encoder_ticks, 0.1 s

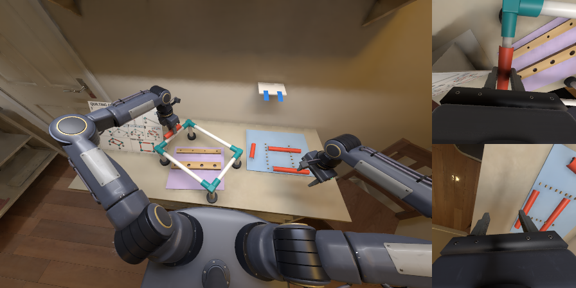R joints 86 40 88 120 -64 76 -86, 339 -350 192, -1 0 -100, 91 42 -1, 65. L joints 41 52 58 80 -64 80 -4, 541 303 181, 0 0 -100, -50 -86 0, 27. Torso joints 576. Base. Camera 45 8 780, 58 7 -81, 11 -99 0
3030,2508,3049,3409,1321,2909,1072,65,2510,2645,2706,2963,1318,2958,1997,27,576,0,0,2048

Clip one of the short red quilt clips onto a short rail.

3030,2508,3049,3409,1321,2909,1072,65,2509,2648,2704,2963,1316,2955,1999,0,576,0,0,2048
